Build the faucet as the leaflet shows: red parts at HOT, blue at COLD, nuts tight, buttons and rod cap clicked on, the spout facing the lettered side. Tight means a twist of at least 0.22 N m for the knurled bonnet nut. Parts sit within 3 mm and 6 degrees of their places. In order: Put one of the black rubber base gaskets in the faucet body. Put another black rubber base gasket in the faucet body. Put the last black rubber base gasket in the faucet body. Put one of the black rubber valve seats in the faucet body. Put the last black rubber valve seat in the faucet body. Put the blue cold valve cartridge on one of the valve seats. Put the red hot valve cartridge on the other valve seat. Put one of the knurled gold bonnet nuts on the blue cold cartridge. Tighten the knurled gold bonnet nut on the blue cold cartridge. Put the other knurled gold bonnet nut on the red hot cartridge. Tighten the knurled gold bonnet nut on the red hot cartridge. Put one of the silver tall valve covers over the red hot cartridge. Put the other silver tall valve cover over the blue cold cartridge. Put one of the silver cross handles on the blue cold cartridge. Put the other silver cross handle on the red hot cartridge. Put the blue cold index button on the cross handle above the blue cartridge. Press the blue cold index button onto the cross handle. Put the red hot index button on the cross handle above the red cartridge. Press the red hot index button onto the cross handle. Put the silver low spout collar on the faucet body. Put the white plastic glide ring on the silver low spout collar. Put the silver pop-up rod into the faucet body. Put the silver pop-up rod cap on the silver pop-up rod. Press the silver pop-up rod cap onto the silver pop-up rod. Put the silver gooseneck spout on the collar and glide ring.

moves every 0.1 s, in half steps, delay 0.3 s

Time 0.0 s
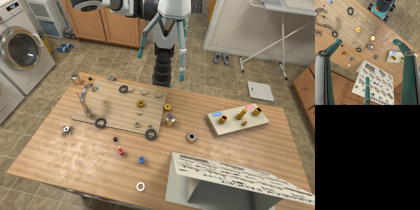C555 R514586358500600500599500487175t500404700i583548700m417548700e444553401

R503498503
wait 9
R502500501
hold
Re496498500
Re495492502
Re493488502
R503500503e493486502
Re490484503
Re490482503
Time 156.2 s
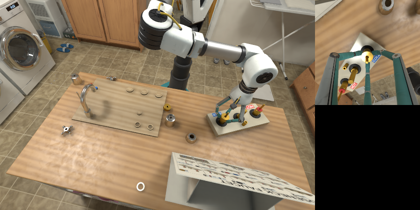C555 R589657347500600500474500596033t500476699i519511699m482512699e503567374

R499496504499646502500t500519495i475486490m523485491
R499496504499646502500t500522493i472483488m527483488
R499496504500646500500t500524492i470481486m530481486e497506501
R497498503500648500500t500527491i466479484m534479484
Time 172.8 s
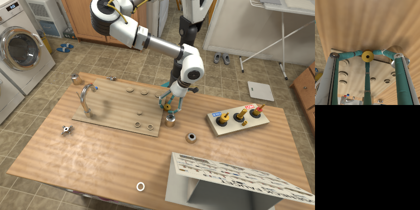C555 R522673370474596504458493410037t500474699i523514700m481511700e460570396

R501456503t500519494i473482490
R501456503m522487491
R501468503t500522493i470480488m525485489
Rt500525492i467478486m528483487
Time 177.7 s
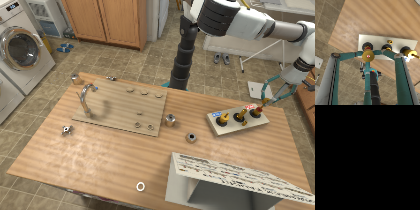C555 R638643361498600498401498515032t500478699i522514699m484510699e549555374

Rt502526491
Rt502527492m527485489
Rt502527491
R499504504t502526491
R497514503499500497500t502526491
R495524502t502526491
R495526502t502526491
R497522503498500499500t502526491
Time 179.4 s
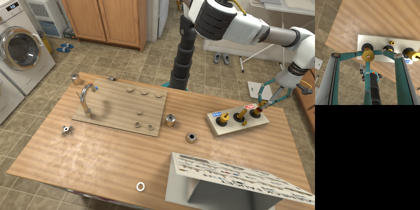C555 R637648361499600497401500515032t500478699i522514699m484510699e548558374

Rt502526491
Rt502526491
R501498503t502527491m526486489
R501502503t502527491
R500508504t502527491
R500520504t502526491
R500532504t502526491
R500544504t502527491
R501548503t502527491e507524503
R501536503t502527491
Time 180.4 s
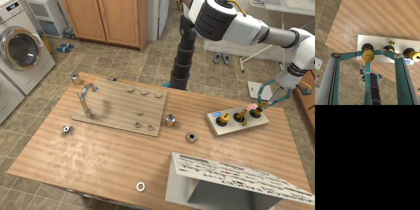C555 R637649361499600497401500515032t500478699i522514699m484510699e548559374

Rt502526491i465474482
Rt502526491
Rt502526491
Rt502526491
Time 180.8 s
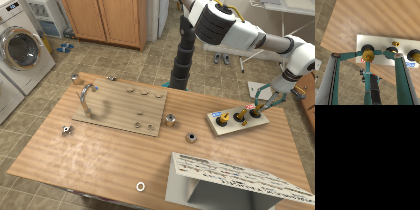C555 R638657361499600497401500515032t500478699i522514699m484510699e549562375

Rt502526491
R499500504500514500500t502526491
R500500504500540500500t502526491
R501500503500576500500t502526491
R502500501500614500500t502527491i463476482e514506503
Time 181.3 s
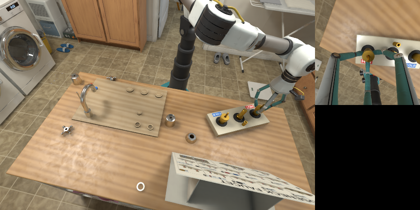C555 R638657361500600497401500515032t500478699i523513699m484510699e549563375

R503500499502638501500t502527491
R503500499502652501500t502527491
R501500498500658500500t502527491e514506503
R499500497499660502500t502527491
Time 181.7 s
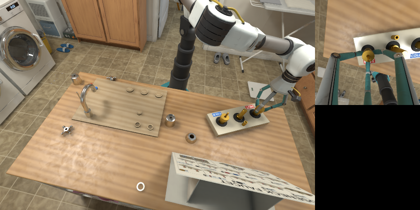C555 R638657361499600497411500546032t500478699i524512699m485510699e550563375

R498500499499660502500t502527491
R496500499502660501500t502527491e500506500
R494500500502660501500t502527491
R494500500502658501500t502527491e496502499
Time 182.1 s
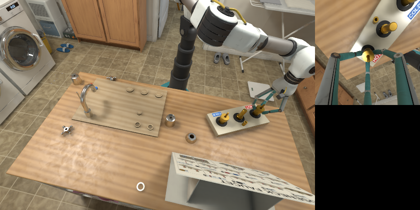C555 R639657360498600499476500597032t500478699i523512699m484510699e552564375

R493500502500658500500t502527491
R492500503500658500500t502527491e489502496
R492500505500660500500t502527491
R492500505502660501500t502526491
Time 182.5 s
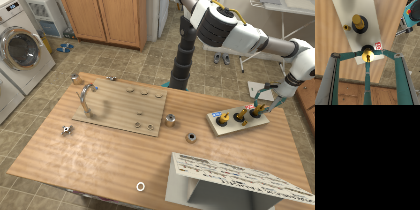C555 R638658359498600502559500580032t500478699i522513699m483510699e551565375

R493500508502660501500t502526491e484504496
R493500508502660501500t502526491e484502496
R494500510500658500500t502526491e484500496
R496500511500658500500t502526491e486502497
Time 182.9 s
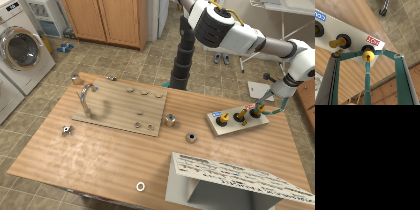C555 R637658359500600503600500506032t500479699i522514699m483510699e549565374

R496500511500658500500t502526491e488504498
R498500512500660500500t502526491e492504499
R500500511500660500500t502526491e494506500
R500500511500660500500t502526491e500506500
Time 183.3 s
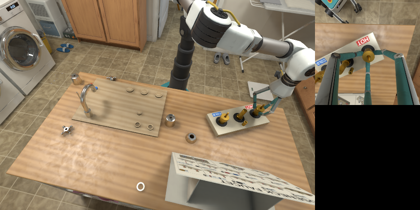C555 R637658359502600502569500427032t500479698i522514699m484511699e546565374

R502500511500658500500t502525492e502508501
R503500510500658500500t502525492e506508502
R503500508500644500500t502525491e507510503
R503500508500620500500t502525491
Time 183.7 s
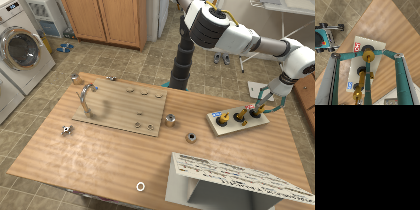C555 R636658360503600499487500401032t500479698i523514699m484511699e545565374

R502500505500586500500t502526491m525484489
Rt502526492
R500500504500522500500t502526492i462476482
Rt502526492
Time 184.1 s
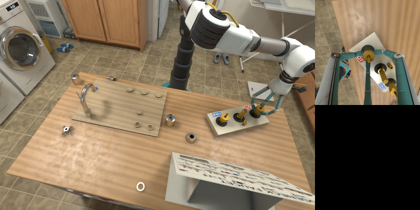C555 R637658361502600498420500441032t500479698i524513699m485511699e546566374

Rt502526491
Rt502526491
Rt501520494i471482488m518488493
Rt500507498i490494497m506496498
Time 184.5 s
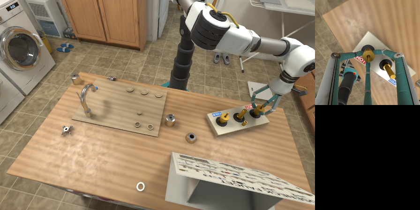C555 R637658361501600497409500459032t500479699i524513699m485511698e547567374

Rt500499500i501500500m499500500
Rt500499500i501500500m499501500
Rt500498500i501501500m498501500
Rt500498500i501501500m498501500
Rt500495500i502502500m494503500
Rt500495500i503502500m493503500
Ri502501500m494502500
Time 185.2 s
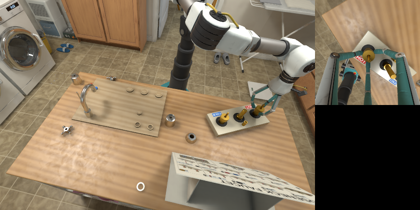C555 R637658361501600498409500459038t500476699i527515699m483512699e547567374

Rt500498501i499500501m496501501
R499496502500496500500i497499501
R500496500500472500500i497499500
R501494498502444501500e504492500
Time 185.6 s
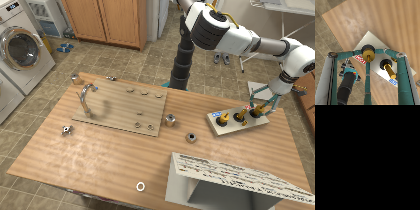C555 R637658361501600498409500459048t500471699i529516699m476515699e547567374

R501492498501408503500
R501492498501380503500
R503492499501362503500e508494501
R504492500503356503500e509494504
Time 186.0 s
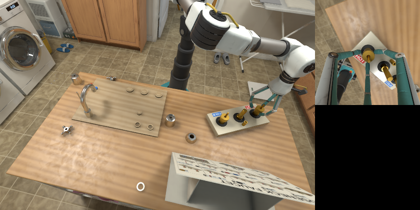C555 R637658361501600498417500444047t500470700i526515699m474515700e546567374

R504494501501354503500e512494502
R503496503501354503500
R501498503500352500500
R499498502500352500500e500498500
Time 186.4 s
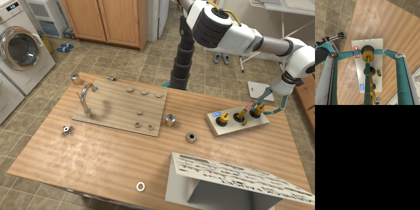C555 R637657360500600500477500403047t500470700i526515699m474515700e547565374

R499498502500352500500
R499496502500352500500
R500496504500352500500e502498501
R501496503500354500500
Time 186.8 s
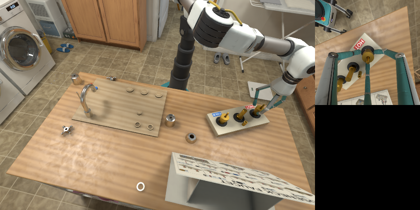C555 R637657360500600500555500416047t500470700i526515699m474515700e548565374

R501498503500354500500
R501498503500354500500e502498501
R500498504500352500500
R499498502500352500500
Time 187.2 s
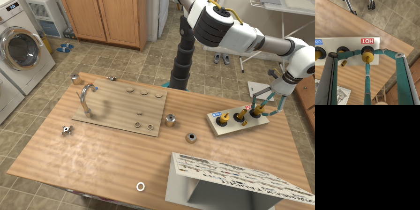C555 R637657360500600500598500482047t500470700i526515699m474515700e548564374

R500498504500352500500e502498501
R499498502500352500500
R501498503500352500500
R501496503500354500500e502498501
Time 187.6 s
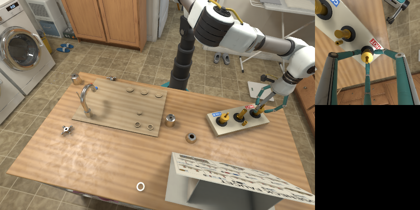C555 R637657360500600500580500560047t500470700i526515699m474515700e548564374

R500498504500354500500
R501496503498356499500
R500498504500374500500e502498501
R499498502500400500500
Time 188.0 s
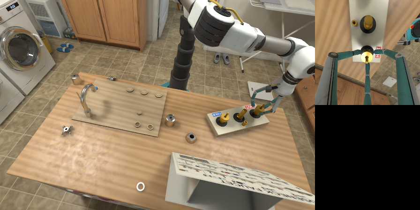C555 R637657360500600501512499599047t500470700i526515699m474515700e549564374

R499498502500436500500
hold
hold
hold
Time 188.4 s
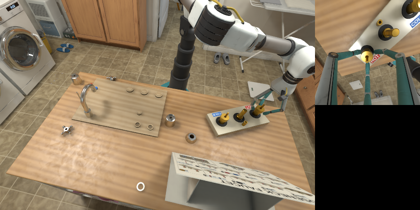C555 R637657360500600500447500585047t500470700i526515699m474515700e549563374

R500498504
hold
Rt500506500i496497500m504497500
hold
Rt500506500m504497500
Rt500501500i496498500m505497500
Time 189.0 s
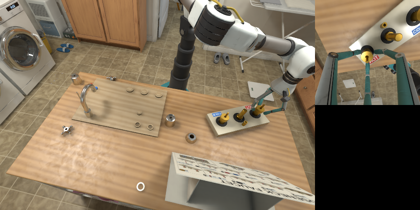C555 R637657360500600500440500580047t500470700i526515699m474515700e549563374

Ri496498500
Rt500500499i496498500m505497500
Rt500508498i494497498m506496498
Rt500519494i481490493m519489492
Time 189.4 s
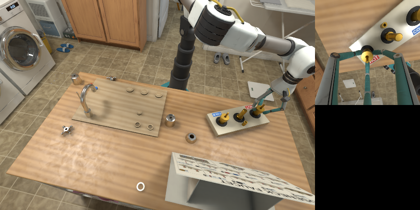C555 R637657360500600500440500580037t500474700i521512699m480512700e549563374

Rt500528491i469483487m531483486
Rt500530490i467481485m534480484
R499496504500514500500
R499496504500540500500t500528490i467481485
R499496504500576500500e500500500
R499496504500608500500
R499496504500630500500
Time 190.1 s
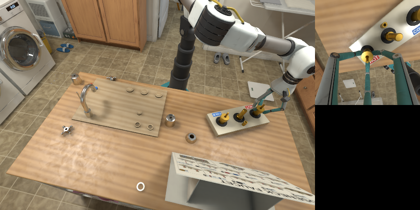C555 R637657360500600500440500580032t500476699i520511699m482511699e549563374

R499496504500642500500e500502500
R499496504500646500500
R499496504499648502500
R499496504499648502500e502502501
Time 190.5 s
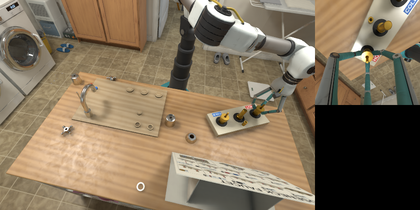C555 R637657360500600500486500599032t500476699i519511699m482511699e548563374

R498496506499650502500
R498496506500650500500
R498496506500648500500e500502500
R498496506500648500500
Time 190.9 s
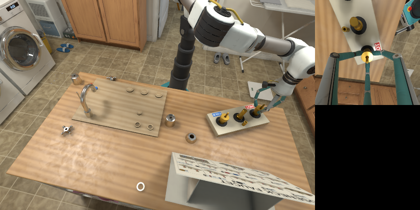C555 R638657360500600500561500579032t500477698i519512699m481511699e549564374

R498496506500648500500t500526492i468479485m534479484
R498496506500648500500e500500500
R498496506500648500500
R498496506502648501500
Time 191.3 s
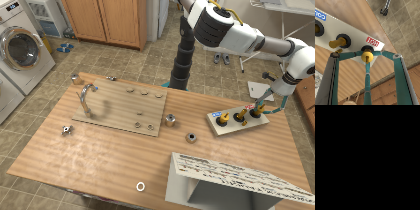C555 R638657360500600500600500510032t500477698i519512699m481512699e548564374

R500496506502648501500e502504501
R500496506502648501500
R500496506499648502500
R500496506499648502500m533477484e506504502
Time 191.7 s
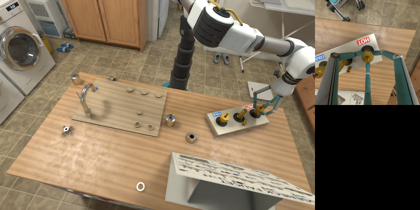C555 R637657360500600500575500434032t500478698i519512699m482512699e548564374

R500496506500648500500
R500496506500648500500
R500496506500648500500e502504501
R500496506500636500500
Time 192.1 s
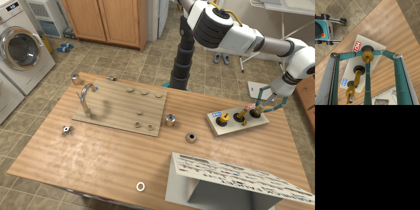C555 R637657360500600500504500400032t500478698i520512699m482512699e548565374

R500496506500616500500
R500496506500582500500
R500496504500548500500
R500496504500522500500i465481484m531477484
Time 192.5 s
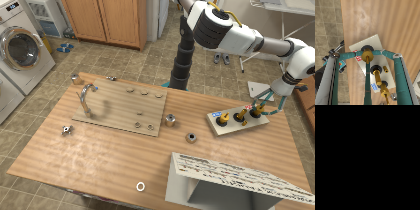C555 R637657360500600500431500428032t500477699i520511699m483512699e548565374

hold
hold
hold
Rt500520494i473485489m525483489
